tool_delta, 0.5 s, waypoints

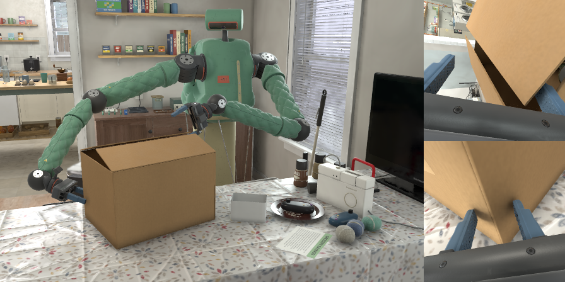R -498 623 1514, 94 31 -15, -16 0 -99, 54. L -132 358 1630, -75 37 -55, 30 93 22, 110. Camera 709, 0 25 97, 100 0 0

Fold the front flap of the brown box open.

R500500502501500500497 L543446477500500500500
